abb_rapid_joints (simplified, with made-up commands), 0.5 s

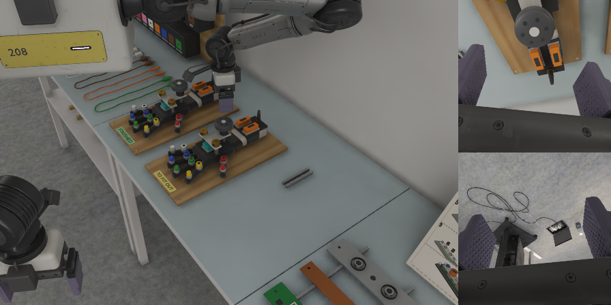R joints 69 13 -76 89 69 -98 72, 518 13 336, 0 0 -100, 0 100 0, 94. L joints -4 85 -126 139 -45 -64 -150, -133 367 209, 0 0 -100, -100 -3 0, 94. Torso joints 543. Base. Camera 936 260 958, -74 8 -67, 12 99 -1
T_ROB_R: MoveAbsJ [68.8,12.5,-75.9,88.6,68.9,-98.1,72.0], v10, fine, tool0;
T_ROB_R: g_MoveTo 94.0;
T_ROB_L: MoveAbsJ [-4.0,85.3,-125.7,138.7,-45.3,-63.8,-150.4], v10, fine, tool0;
T_ROB_L: g_MoveTo 93.7;
Set_torso [542.9];
Set_base [0.0,0.0,0.0];

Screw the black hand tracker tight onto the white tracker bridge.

T_ROB_L: MoveAbsJ [-4.5,86.2,-125.9,139.5,-46.3,-63.9,-150.5], v20, fine, tool0;
Set_base [0.1,0.1,0.0];
